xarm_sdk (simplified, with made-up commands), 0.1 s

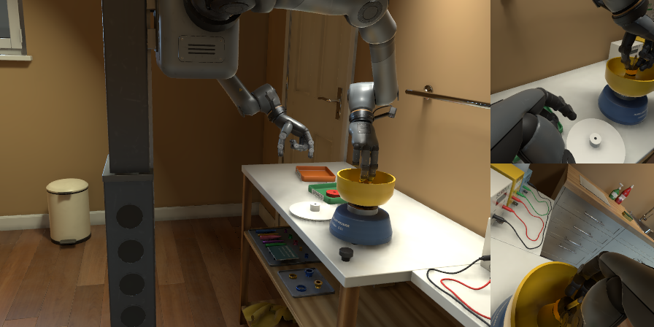R 495 -64 933, 1 0 -100, -34 -94 0, 22, tips 16 30 121, 25 68 124, 6 69 125, -14 43 57. L 387 191 929, -16 -52 -84, -98 18 7, 51, tips 17 0 124, 28 -92 125, 6 -44 75, -13 -41 66. Base. Camera -82 -1092 1248, 23 94 -25, 97 -22 3
right.set_servo_cartesian([494.9, -64.2, 933.4, -179.8, -0.4, -20.1])
right.set_gripper_position(194)
right.move_thumb(16.0, 30.1, 121.3)
right.move_index(25.4, 67.8, 124.0)
right.move_middle(5.6, 69.1, 124.6)
right.move_ring(-13.5, 42.5, 57.0)
left.set_servo_cartesian([386.8, 191.0, 929.3, 175.1, -32.5, -97.6])
left.set_gripper_position(453)
left.move_thumb(16.7, -0.1, 123.7)
left.move_index(27.7, -91.9, 125.4)
left.move_middle(5.6, -43.7, 74.9)
left.move_ring(-13.2, -40.7, 66.2)
base.move(0.0, 0.0, 0.0)

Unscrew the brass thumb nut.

right.set_servo_cartesian([495.4, -63.2, 928.4, -179.7, -0.2, -45.7])
right.set_gripper_position(366)
right.move_thumb(17.0, 14.7, 123.8)
right.move_index(26.3, 74.1, 124.4)
right.move_middle(5.6, 72.4, 125.1)
right.move_ring(-13.6, 42.1, 61.4)
left.set_servo_cartesian([388.0, 190.7, 929.0, 175.0, -32.5, -97.5])
left.move_thumb(16.9, -0.2, 123.7)
left.move_index(28.3, -92.0, 125.4)
left.move_middle(5.6, -43.7, 75.0)
left.move_ring(-13.3, -40.7, 66.3)
